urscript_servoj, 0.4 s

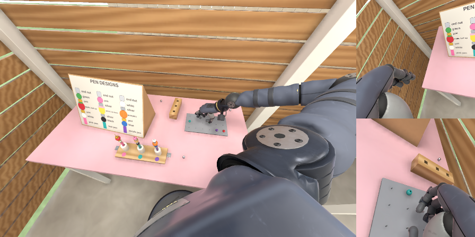R joints 54 96 -91 115 82 -19 -7, 387 -412 57, 0 1 -100, 90 44 0, 14, tips 17 27 107, 17 67 108, 6 43 74, -10 40 66, -21 39 60. L joints 102 76 -60 116 87 -98 38, 444 354 442, 0 0 -100, -100 0 0, 96, tips 15 12 123, 21 -106 124, 4 -106 125, -13 -107 122, -28 -104 102. Torso joints 720. Base. Head -34 52. Camera 112 -42 625, 51 -35 -79, -56 -83 0
servoj([0.9472, 1.6746, -1.5811, 2.0090, 1.4341, -0.3307, -0.1286]) # right
rq_move(219) # right
set_thumb([0.017, 0.027, 0.107]) # right
set_index([0.017, 0.067, 0.108]) # right
set_middle([0.006, 0.043, 0.074]) # right
set_ring([-0.010, 0.040, 0.066]) # right
set_little([-0.021, 0.039, 0.060]) # right
servoj([1.7837, 1.3297, -1.0458, 2.0189, 1.5259, -1.7072, 0.6609]) # left
rq_move(0) # left
set_thumb([0.015, 0.012, 0.123]) # left
set_index([0.021, -0.106, 0.124]) # left
set_middle([0.004, -0.106, 0.125]) # left
set_ring([-0.013, -0.107, 0.122]) # left
set_little([-0.028, -0.104, 0.102]) # left
set_torso([0.720])
set_base([0.000, 0.000, 0.0000])
set_head([-0.5952, 0.9042])

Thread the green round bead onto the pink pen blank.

servoj([1.0381, 1.7169, -1.7273, 1.9122, 1.6301, -0.2631, -0.3163]) # right
rq_move(218) # right
set_thumb([0.018, 0.026, 0.107]) # right
servoj([1.7821, 1.3311, -1.0465, 2.0194, 1.5250, -1.7051, 0.6601]) # left
set_base([0.000, 0.000, 0.0004])
